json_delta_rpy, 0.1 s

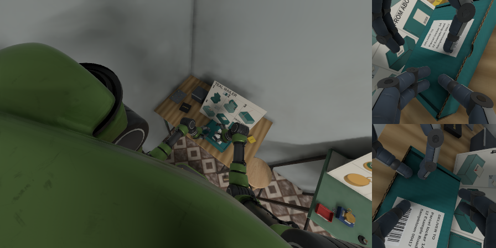R 489 20 114, 36 53 -77, 82 21 53, 74, tips 0 -46 146, 12 45 147, -12 46 147. L 453 75 95, 64 -48 -60, -75 -23 -62, 12, tips 0 15 146, 12 -14 147, -12 -14 146. Base. Camera 81 33 974, 35 22 -91, 53 -85 0

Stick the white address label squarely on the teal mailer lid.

{"right": {"position": {"x": 0.5, "y": -0.3, "z": 0.9}, "grip": 0.70, "thumb": {"thumb_x": 0.0, "thumb_y": -1.9, "thumb_z": -0.1}}, "left": {"grip": 0.16}}
